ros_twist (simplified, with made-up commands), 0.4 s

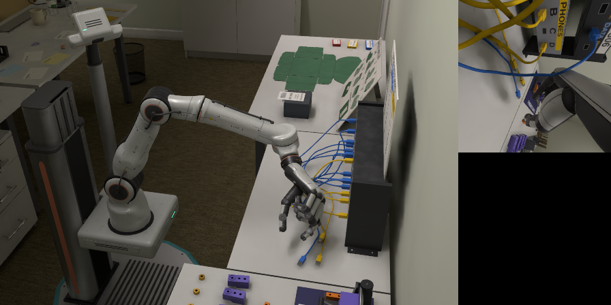R 691 -177 86, -24 -76 -60, 96 -26 -6, 27, tips 21 33 177, 21 100 178, 9 62 106, -14 57 94, -30 55 85. Base. Camera 818 -1356 1144, -22 81 -55, 97 24 -3

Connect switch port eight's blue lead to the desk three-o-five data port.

twist: {linear: {x: 0.083, y: -0.030, z: -0.072}, angular: {x: 0.09, y: -0.13, z: -0.14}}
gripper: {position: 0.027}
thumb: {thumb_x: 0.000, thumb_y: 0.000, thumb_z: 0.000}
index: {index_x: 0.000, index_y: 0.000, index_z: 0.000}
middle: {middle_x: 0.000, middle_y: 0.000, middle_z: 0.000}
ring: {ring_x: 0.000, ring_y: 0.000, ring_z: 0.000}
little: {little_x: 0.000, little_y: 0.000, little_z: 0.000}
cmd_vel: {linear: {x: 0.000, y: 0.000}, angular: {z: 0.000}}
